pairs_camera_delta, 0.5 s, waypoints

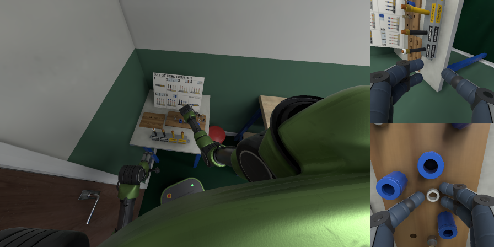R 12 -32 1053, 0 50 86, -8 86 -50, 22, tips 0 -20 145, 12 19 147, -12 19 147. L -207 201 728, 5 -31 95, -4 95 31, 26, tips 0 22 145, 12 -21 147, -12 -21 147. Base. Head -22 60. Camera 924, 0 -50 -87

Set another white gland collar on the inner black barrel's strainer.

R: position x=+0 y=+0 z=+1 rotation rx=+0.1 ry=+0.0 rz=+0.0 grip=-10 thumb thumb_x=+0 thumb_y=+4 thumb_z=+0 index index_x=+0 index_y=-5 index_z=+0 middle middle_x=+0 middle_y=-5 middle_z=+0 | L: position x=+0 y=+0 z=+0 grip=+1 thumb thumb_x=+0 thumb_y=+0 thumb_z=+0 index index_x=+0 index_y=+0 index_z=+0 middle middle_x=+0 middle_y=+0 middle_z=+0 | base forward=+0 left=+0 turn_left=+0.0 | head pan=+0.2 tilt=-0.1
